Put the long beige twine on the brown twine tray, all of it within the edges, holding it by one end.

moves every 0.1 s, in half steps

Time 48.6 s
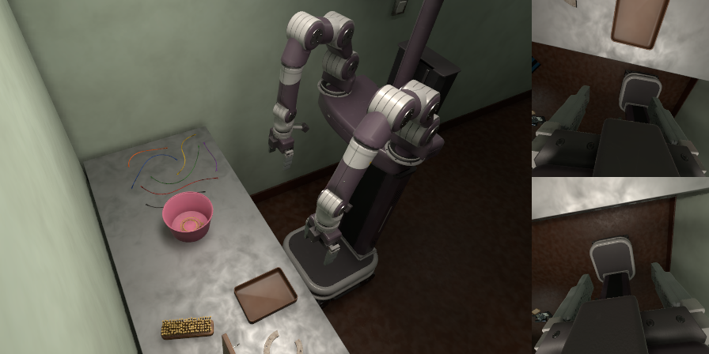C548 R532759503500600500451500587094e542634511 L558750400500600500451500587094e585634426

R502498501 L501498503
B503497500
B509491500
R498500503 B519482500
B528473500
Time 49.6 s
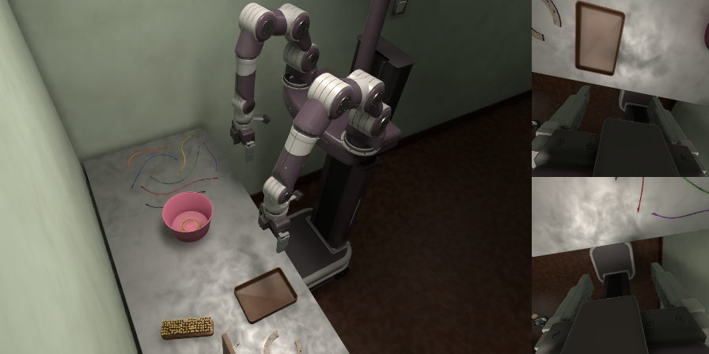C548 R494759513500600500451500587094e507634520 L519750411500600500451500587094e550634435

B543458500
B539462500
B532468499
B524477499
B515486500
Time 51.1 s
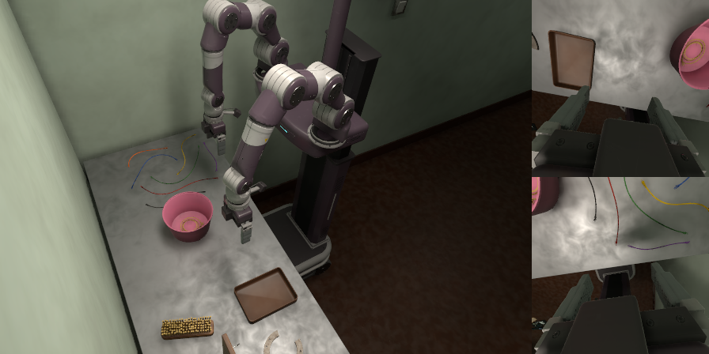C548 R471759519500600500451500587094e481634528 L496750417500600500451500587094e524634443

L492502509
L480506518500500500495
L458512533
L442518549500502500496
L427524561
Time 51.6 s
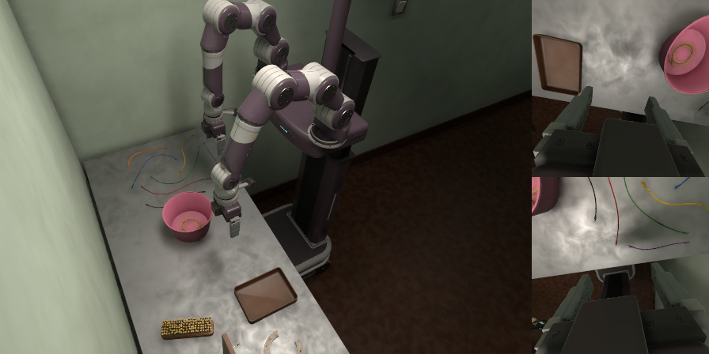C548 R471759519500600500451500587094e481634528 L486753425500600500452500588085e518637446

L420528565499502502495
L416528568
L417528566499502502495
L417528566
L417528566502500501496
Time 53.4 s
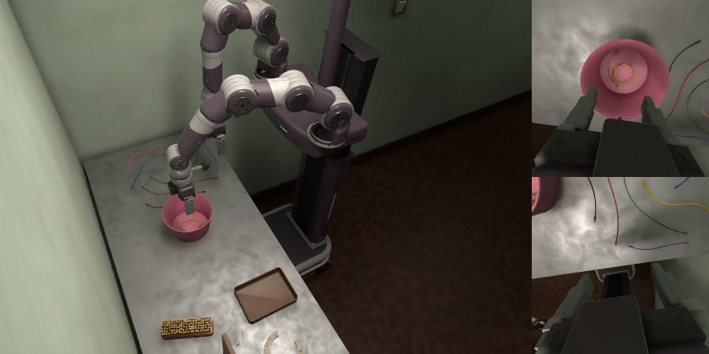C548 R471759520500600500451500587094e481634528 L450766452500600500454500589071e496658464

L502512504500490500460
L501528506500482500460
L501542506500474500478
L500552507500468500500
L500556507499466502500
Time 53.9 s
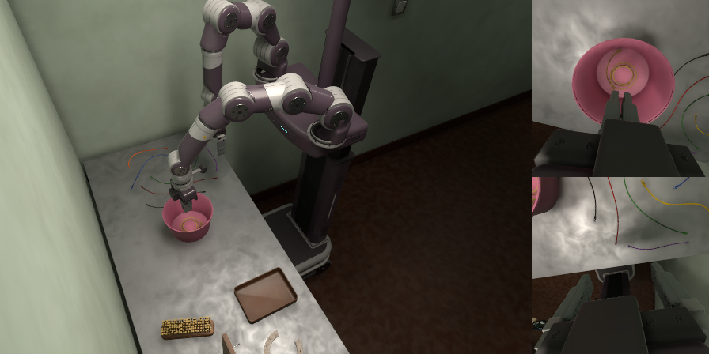C548 R471759520500600500451500587094e481634528 L450775454501600500438500579007e494665465

L502560508499464502500
L502560508499466502500
L501560506499472502500
L502558504499480502500
L502556504
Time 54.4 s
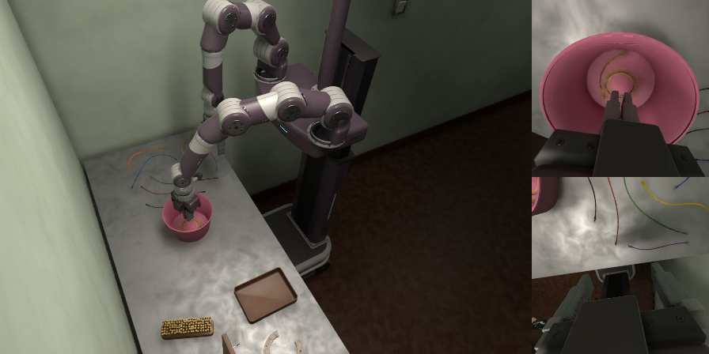C548 R471759520500600500451500587094e481634528 L450791455501600500419501559007e492680465

L502550501501496503500
L502534501
L502520501
L502508501500500500500
hold
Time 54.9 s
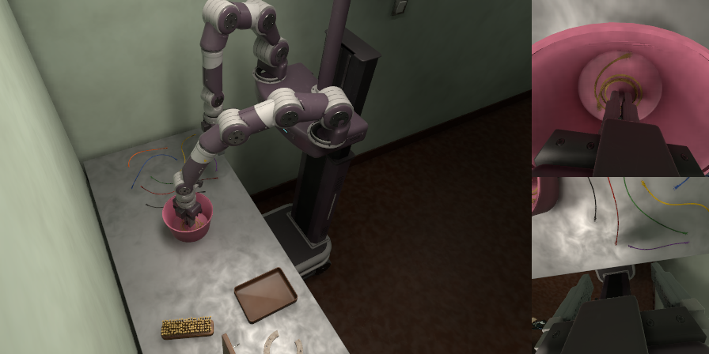C548 R471759520500600500451500587094e481634528 L450800455500600500418500557007e492688465

hold
hold
L502500501
L502504501
L503508499
L503508499
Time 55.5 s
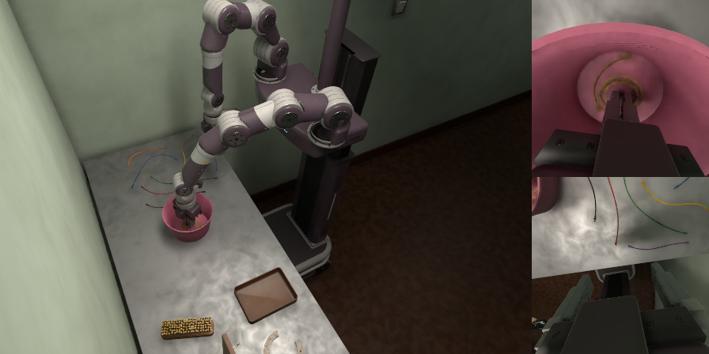C548 R471759520500600500451500587094e481634528 L450801455500600500418500557007e492689465

L500506500
L502506501
L502506501
L502504501
L502504501
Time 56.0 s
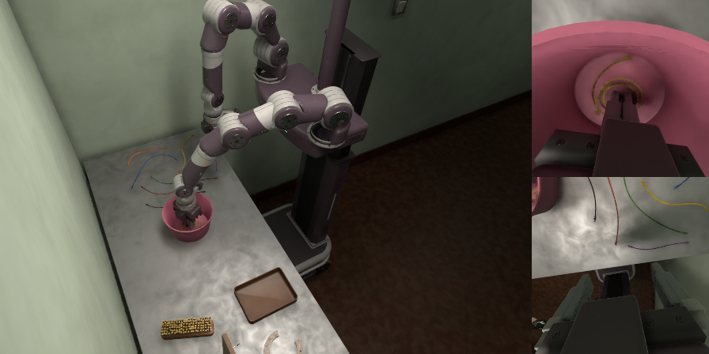C548 R471759520500600500451500587094e481634528 L450803455500600500418500557007e492692465

L502504501
L502498501
hold
hold
hold
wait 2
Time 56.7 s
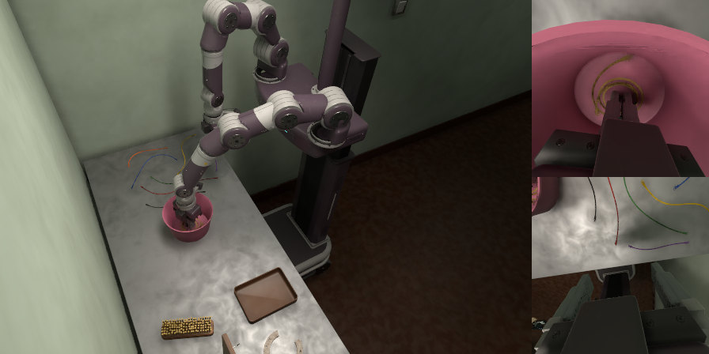C548 R471759520500600500451500587094e481634528 L450803455500600500418500557007e492691465

L503498502
L507496507
L514496516
L520496524
L524498529
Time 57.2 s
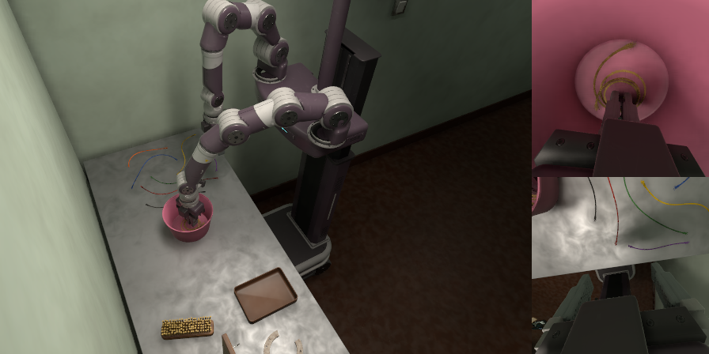C548 R471759520500600500451500587094e481634528 L452803458500600500418500557007e492689467

L524498529
L518494520
L512490512500502500505
L503484499500506500500
L497480489498512499505
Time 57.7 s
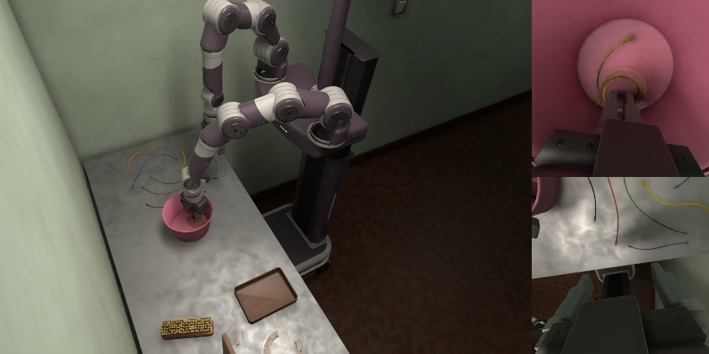C548 R471759520500600500451500587094e481634528 L455801463500600500419500559012e492685469

L495482481498522499500
L493490477497530498504
L491494476497536498500
L491496476495538497504
L493494477495536497500
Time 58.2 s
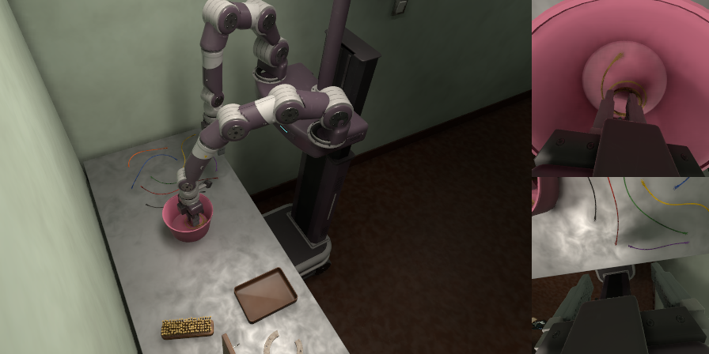C548 R471759520500600500451500587094e481634528 L453798457501600497438503578022e492684467

L491494476497536498504
L491496476497538498500
L493496477497538498504
L493494477497536498500
L493496477496534500500
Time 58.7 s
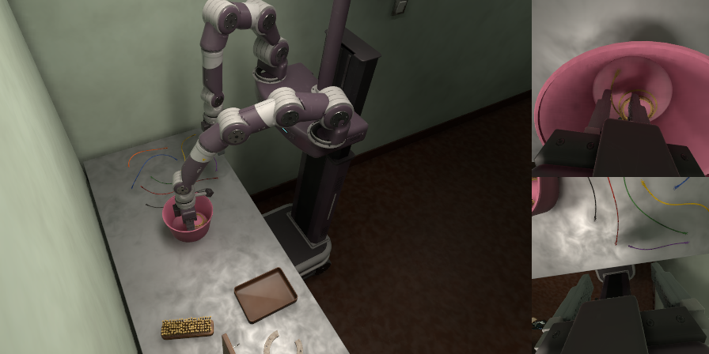C548 R471759520500600500451500587094e481634528 L451797450502600493471507595030e492686465

L494496480496528500500
L496496488497520498500
L499496494498510499500
L501498498500504500503
L502498501
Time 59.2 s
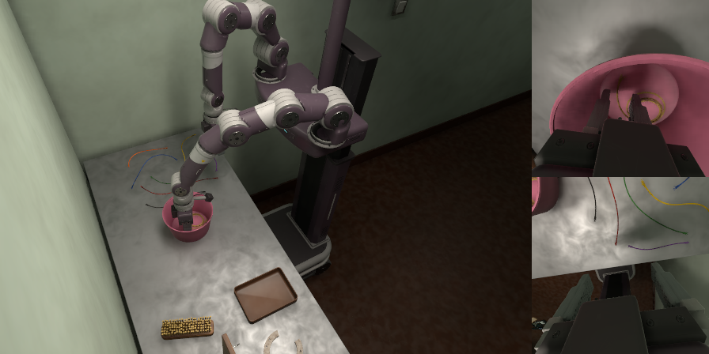C548 R471759520500600500451500587094e481634528 L450797447502600491483509598033e492687464

hold
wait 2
L498502496497502501497
L494508491496506500500
L492512490494508499497
L492514490493508500500
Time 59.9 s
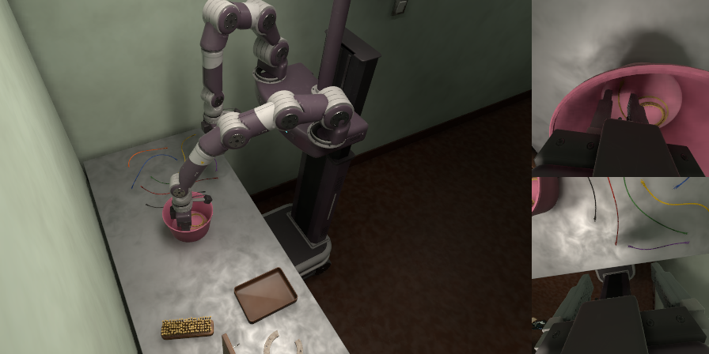C548 R471759520500600500451500587094e481634528 L448799446502599489487511598027e492690464

L494512494494504501497
L498510499
L500506500500500500497
L502506501500500500506
L501502503502500501500
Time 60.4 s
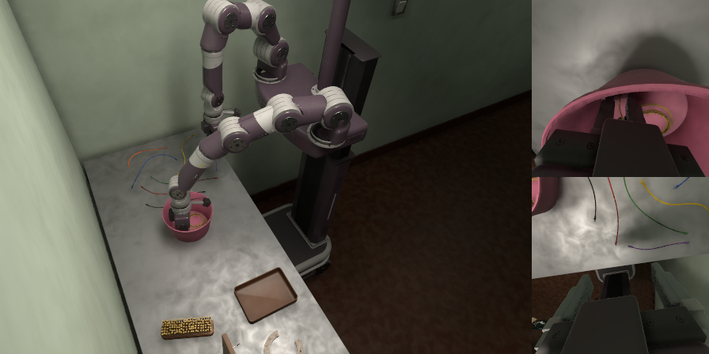C548 R471759520500600500451500587094e481634528 L447802445502599487489513598028e493695464

L503498507504500500512
L503498511509500501500
L502500513511500502505
L500500514512500503500
L499500516512500503500
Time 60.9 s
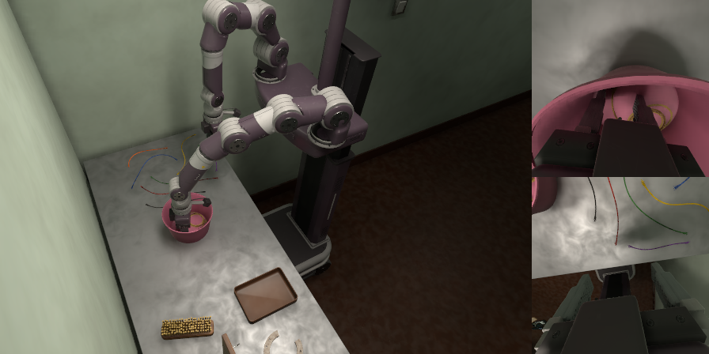C548 R471759520500600500451500587094e481634528 L447802448500600494489506599045e493694463

L500500512509500501500
L502500508507500500500
L502500504
L502500501
hold
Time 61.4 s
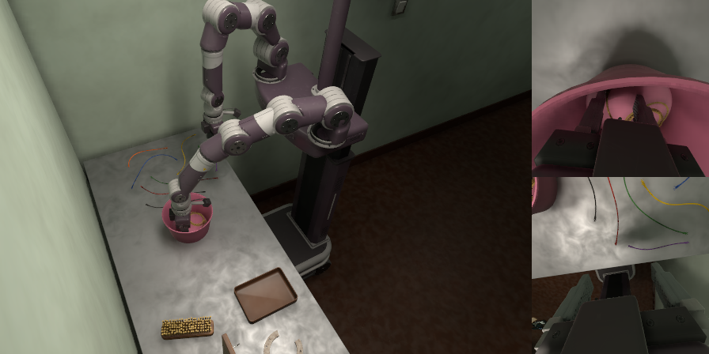C548 R471759520500600500451500587094e481634528 L447803449500600500489500599045e493695463

hold
L502498501500500500497
hold
L502498501500500500497
hold
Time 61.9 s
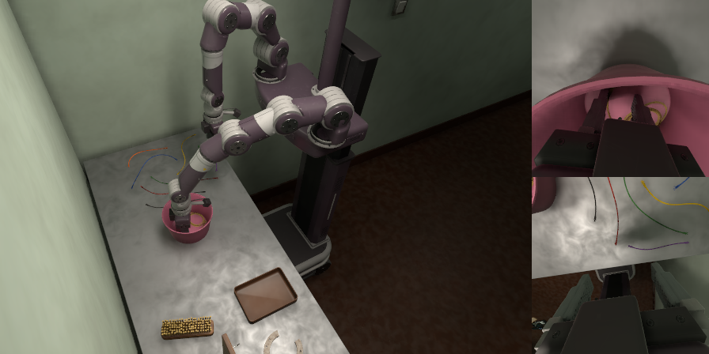C548 R471759520500600500451500587094e481634528 L447803450500600500489500599040e493695463

L502498501499500502497
hold
L503498499500500500497
hold
L502498501500500500497
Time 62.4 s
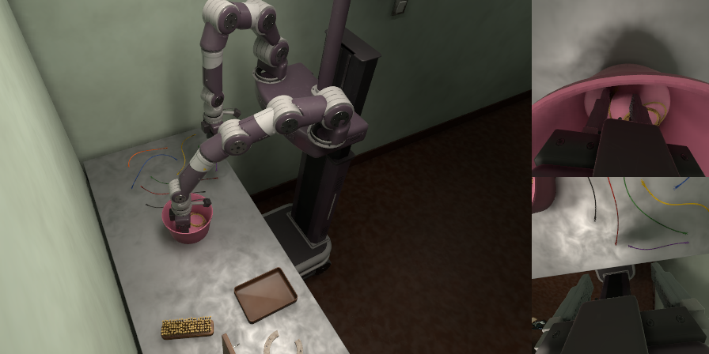C548 R471759520500600500451500587094e481634528 L447803449500600500489500599034e493695462

L502498501
L502498501500500500497
hold
L502498501500500500497
hold
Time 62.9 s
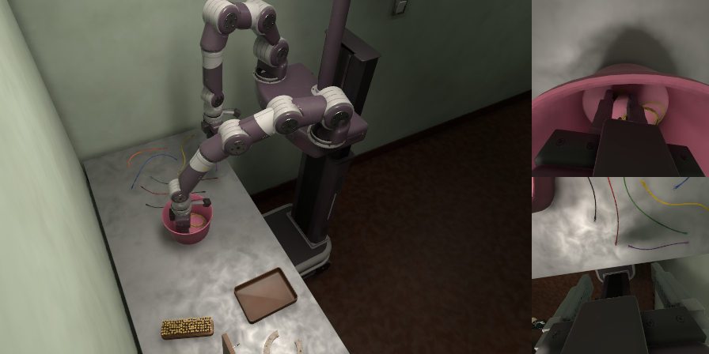C548 R471759520500600500451500587094e481634528 L447803449500600500489500599024e493695463

L502498501500500500497
hold
L502498501500500500497
hold
L503498499500500500497
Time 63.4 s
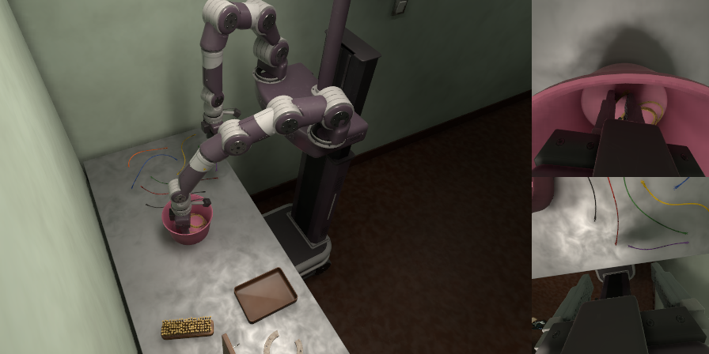C548 R471759520500600500451500587094e481634528 L447803450500600500489500599015e493695463

hold
L502498501499500502497
L502498501
L502498501500500500497
hold
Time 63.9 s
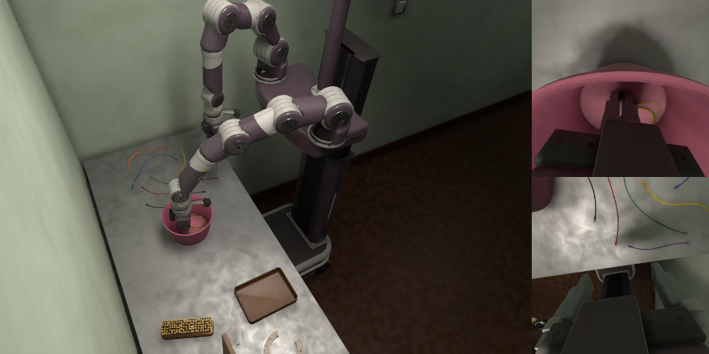C548 R471759520500600500451500587094e481634528 L447803449500600500489500599009e493695463

L502498501500500500497
hold
L502498501500500500497
hold
hold
hold
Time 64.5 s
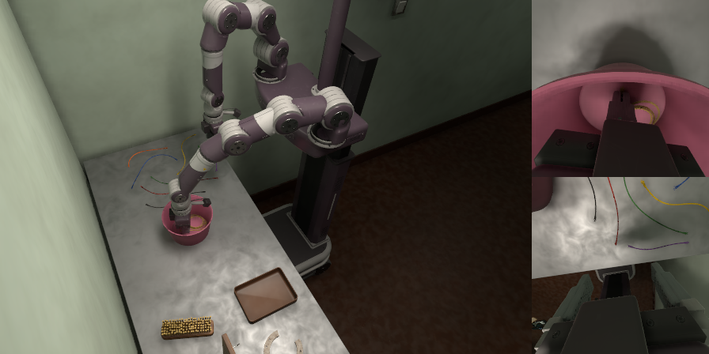C548 R471759520500600500451500587094e481634528 L447803449500600500489500599001e493695463

L503490499
L502478501500500500507
L503458502499500502500
L503438502500498504500
L503416502500496507500
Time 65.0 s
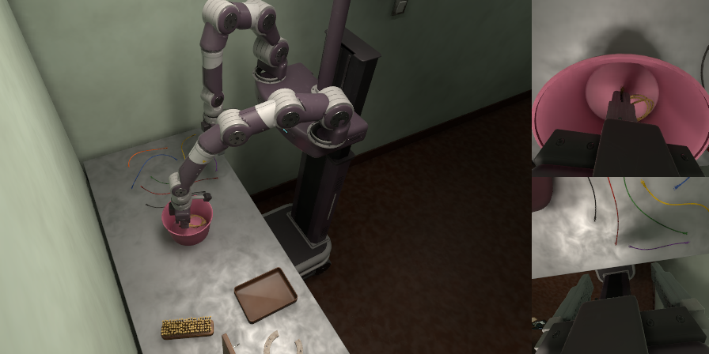C548 R471759520500600500451500587094e481634528 L447793450497600499488501599002e492686462

L503398502498494511500
L503390502497492512500
L502388504498490515500
L502386504498490518500
L503386502497490520500
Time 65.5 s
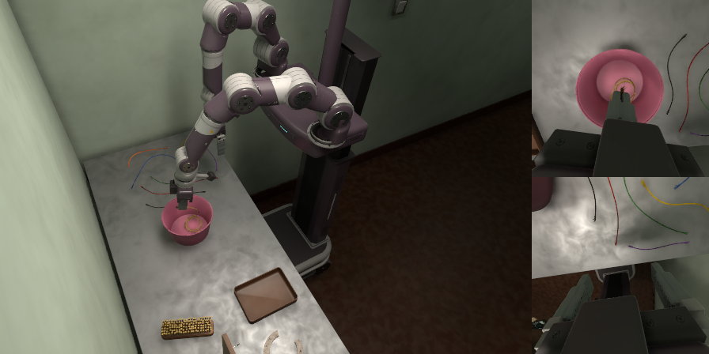C548 R471759520500600500451500587094e481634528 L447764450482598496480501598002e498656464

L503386502495490523500
L503386502494492525500
L502384501494494525500
L502386501495494523500
L502388501496496518500
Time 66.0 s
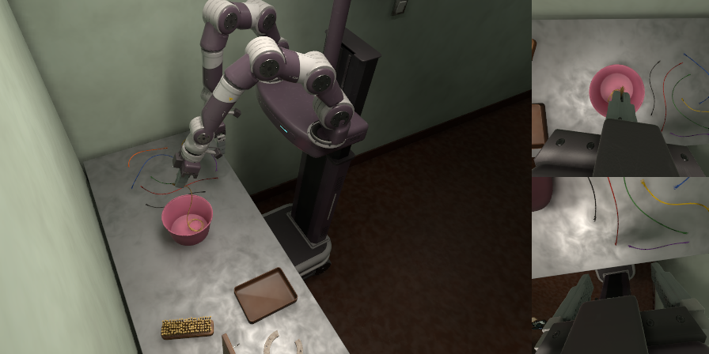C548 R471759520500600500451500587094e481634528 L448735450462592489473501596002e512631468

L502388501498498515500
L500386500497500512500
L500386500497500512500
L499386502497500512500
L501388503497500512500
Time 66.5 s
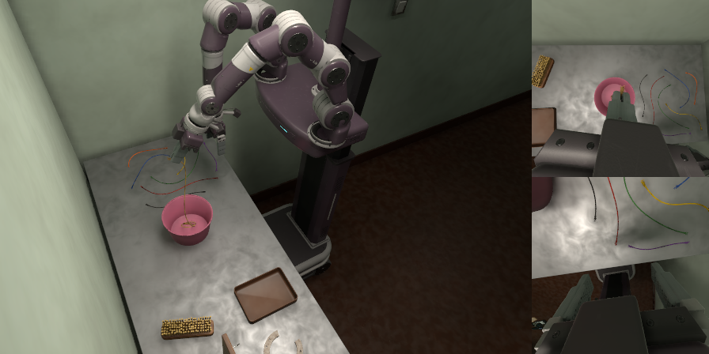C548 R471759519500600500451500587094e481634528 L448705450451586486473500596002e528616473

L502386501495500511500
L500386500496500514500
L500384500495500516500
L502386501495500520500
L502386501492500524500
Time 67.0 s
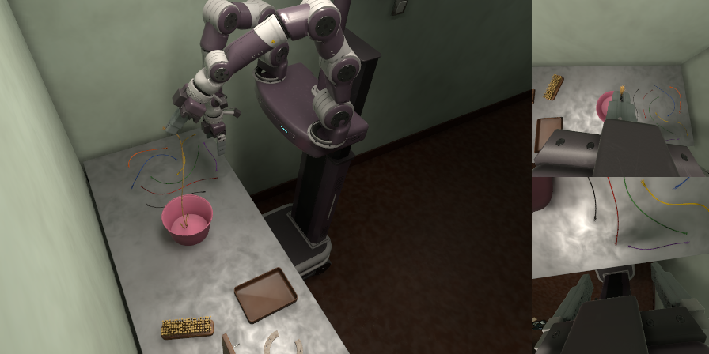C548 R471759519500600500451500587094e481634528 L448676450438577483473500596002e544607477

L503386502494500525500
L503388502494500525500
L502386501493500526500
L502386501491500525500
L502386501492500524500
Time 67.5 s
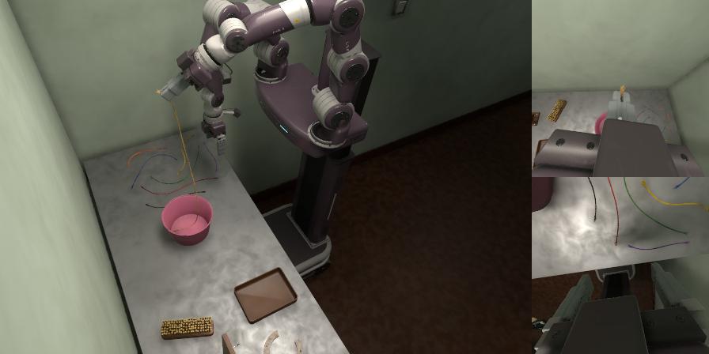C548 R471759519500600500451500587094e481634528 L448646451423560478473501596002e558603481

L503388502494500525500
L504394500494500525500
L510404495494498522500
L516420489494496517500
L524442484496494514500
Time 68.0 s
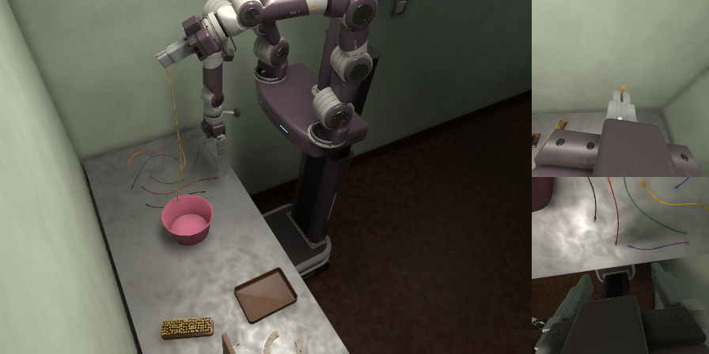C548 R471759519500600500451500587094e481634528 L451622449414544474472500596002e566602483

L530464478497492508500
L536482473500490504500
L540494466499488502500
L547498458500486500500
L554500454500484500500e525496513
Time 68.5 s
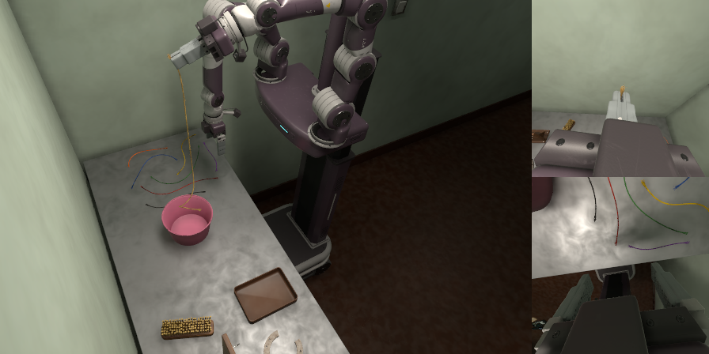C548 R471759519500600500451500587094e481634528 L461619440415541466462500593002e572602486

L563498447500482500500
L569500442499478497500
L573500435499474497500
L579498429500472500500
L583500427500470500500
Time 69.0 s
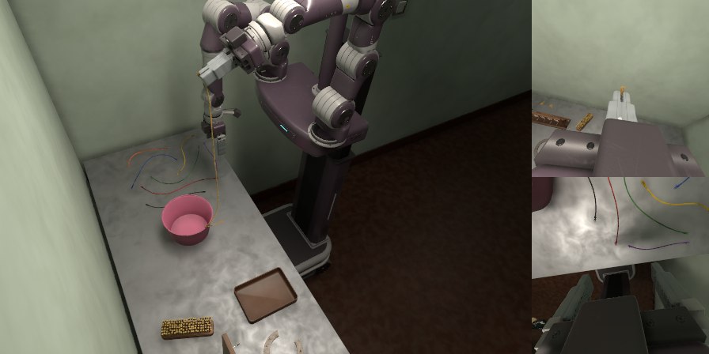C548 R471759519500600500451500587094e480634527 L479619424424540449445499583002e579602491

L587500424499470497500
L587500424499468497500
L587498424500468500500
L582502428500468500500
L577506432501470498500
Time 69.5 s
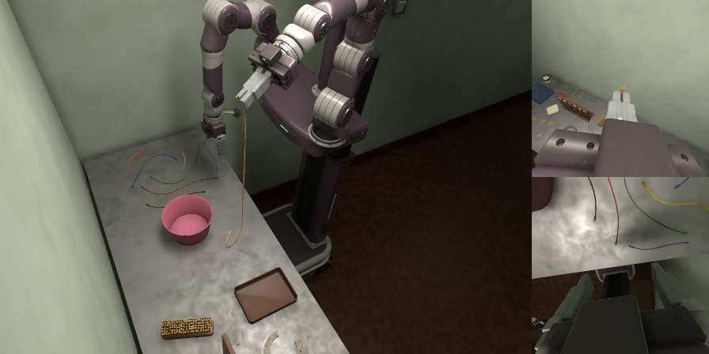C548 R471759519500600500451500587094e480634527 L500620405440541432425499566002e579602497

L571512438502472497500
L564518443503476495500
L557524450503478495500
L551526456505480496500
L544526464505484496500
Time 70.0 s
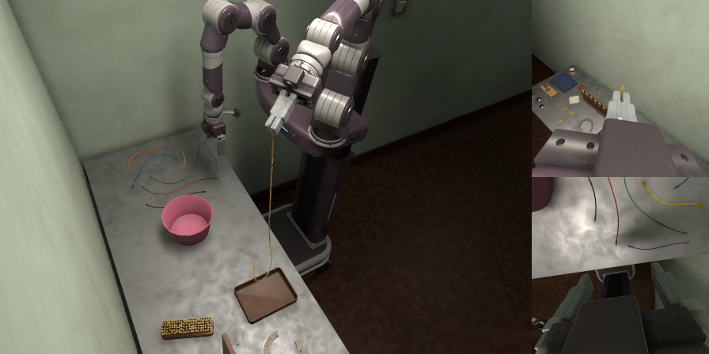C548 R471759519500600500451500587094e480634527 L514625392455545423414500551002e575602496

L538524469505488496500
L531520477504490498500
L525514483504492498500
L518508490503494499500
L510504495500496500500
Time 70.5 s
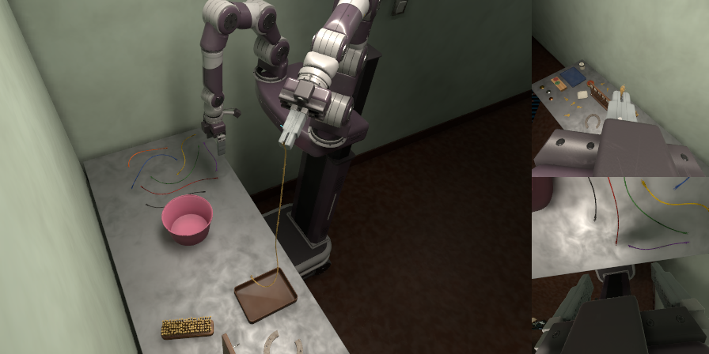C548 R471759519500600500451500587094e480634527 L520629387461548422410500544002e573601494

hold
hold
hold
hold
hold
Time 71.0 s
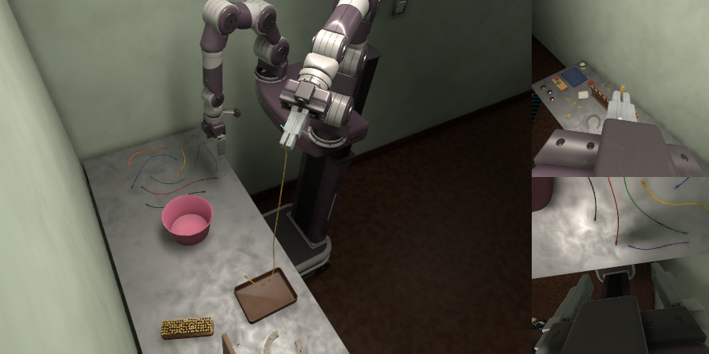C548 R471759519500600500451500587094e480634527 L520629386461548421410500544002e573601494

hold
hold
hold
hold
hold
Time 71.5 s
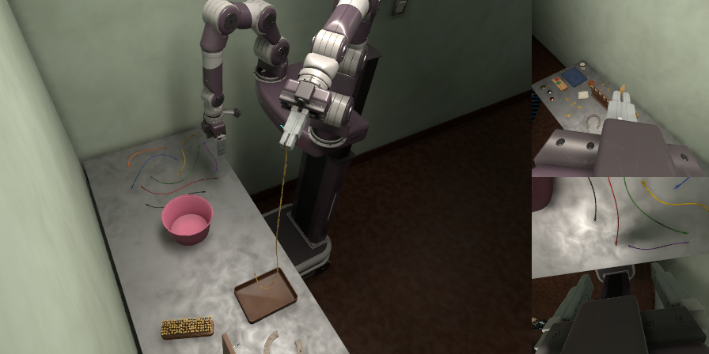C548 R471759519500600500451500587094e480634527 L520629386461548421410500544002e573601494

hold
L502498504
hold
hold
hold
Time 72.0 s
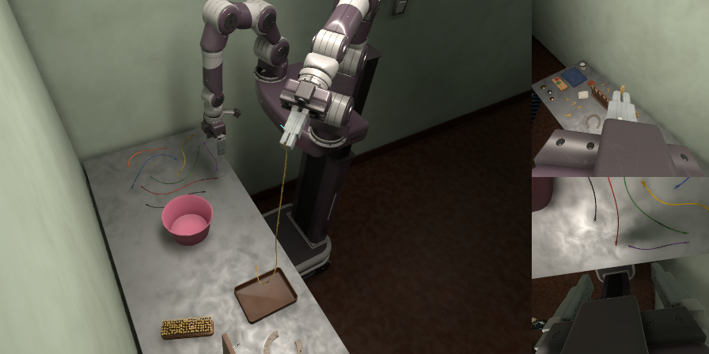C548 R471759519500600500451500587094e480634527 L520629386461548421410500544002e573601494

hold
hold
hold
hold
hold
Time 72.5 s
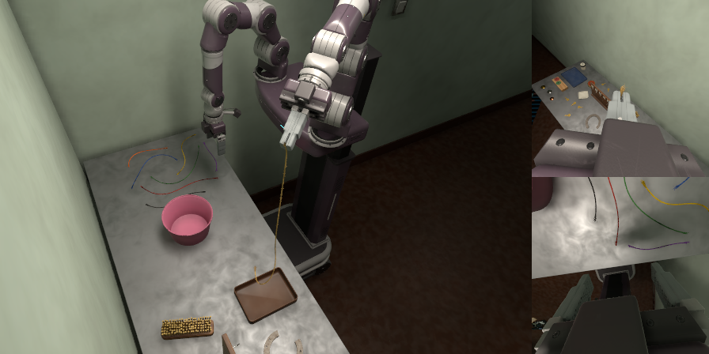C548 R471759519500600500451500587094e480634527 L520629386461548421410500544002e573601494

hold
hold
hold
hold
hold
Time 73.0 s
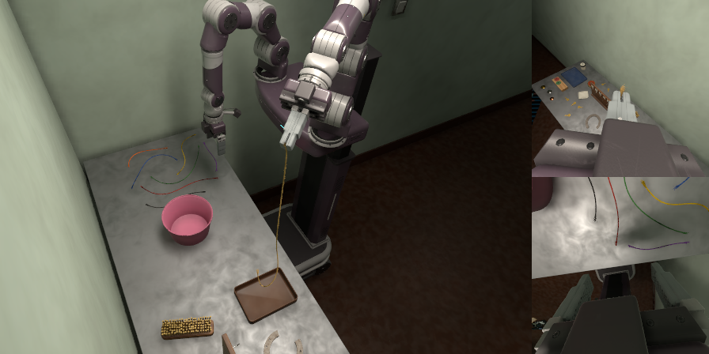C548 R471759519500600500451500587094e480634527 L520629386461548421410500544002e573601494

hold
L501502503501500498500
L500508500503500499500
L500520500506500499500
L500532500507500497500
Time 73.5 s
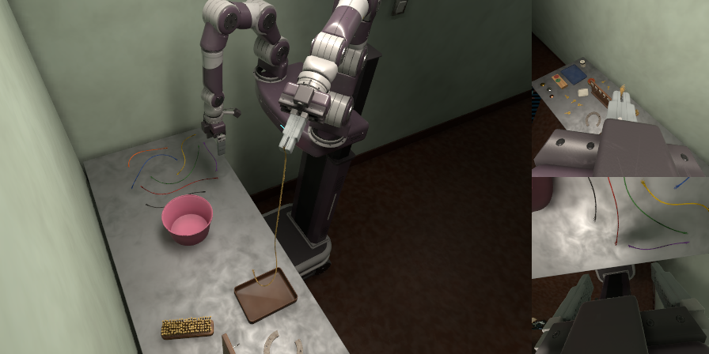C548 R471759519500600500451500587094e480634527 L520633386462550422410500544002e572601493

L501546498510500495500
L499554497513500494500
L499562497514500492500
L500566500514500492500e488492474
L500570500514500492500
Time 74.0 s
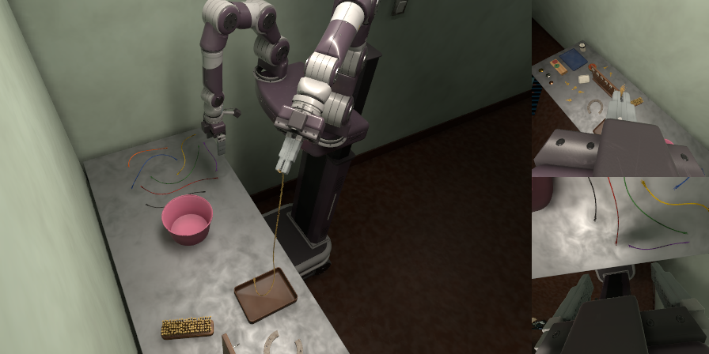C548 R471759519500600500451500587094e480633527 L520648385465561429410500544002e570601488

L500572500514500492500
L501578503516500493500
L500582504516500493500
L500590504517502492500
L497596505517502492500
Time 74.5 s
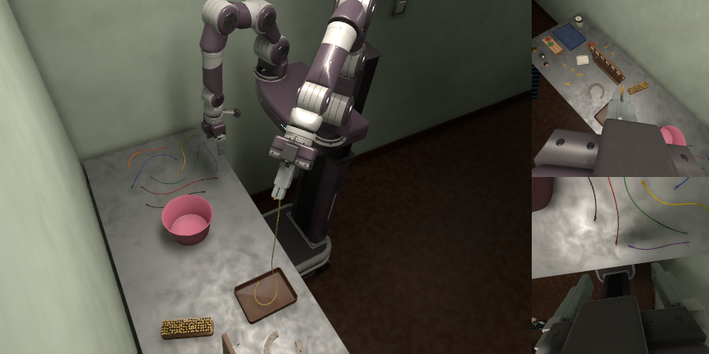C548 R471759519500600500451500587094e480633527 L519671385470574439410500545002e565601478

L497598505517502492500
L497600505517502492500
L499602506517502492500
L499602506515502491500
L499602506512502491500
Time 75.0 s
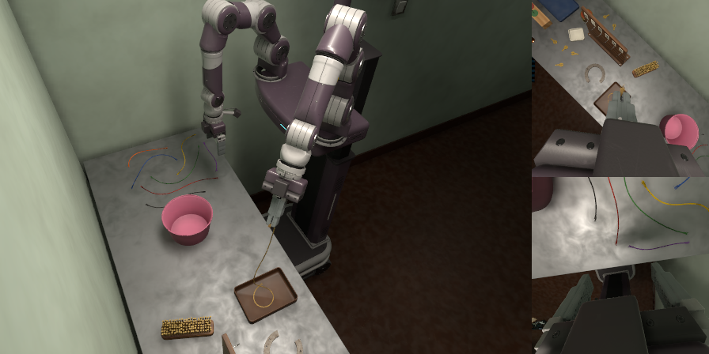C548 R471759519500600500451500587094e480633527 L518696385475583451411500546002e557605463

L499602506512504491500
L500600504512506491500
L500600504510508492500
L501596503507508493500
L501596503507508493500
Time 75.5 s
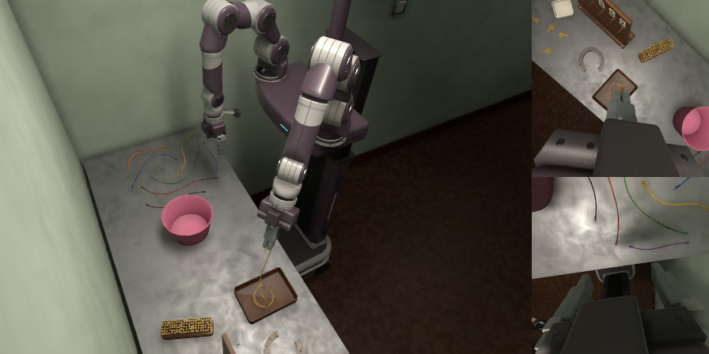C548 R471759519500600500451500587094e480633527 L518723385480590461414503551002e549616446

L500596504507510493500
L500598504505512491500
L501600503505514491500
L501600503505516491500
L501598503503518492500
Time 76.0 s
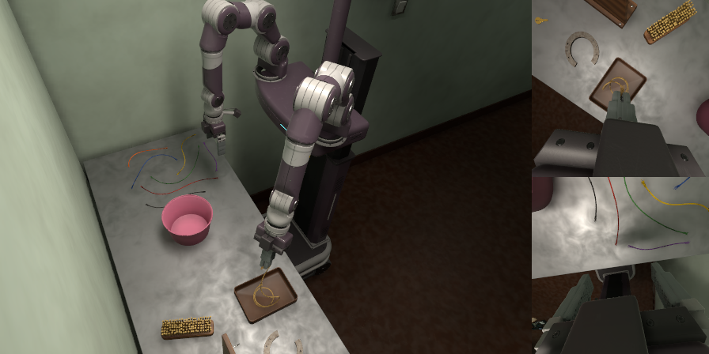C548 R471759519500600500451500587094e480633527 L517752386484594469421507561002e541634431

L501598503503518492500
L499594502503518492500
L497586501501516494500
L497576501499516494500
L496566500499514494500
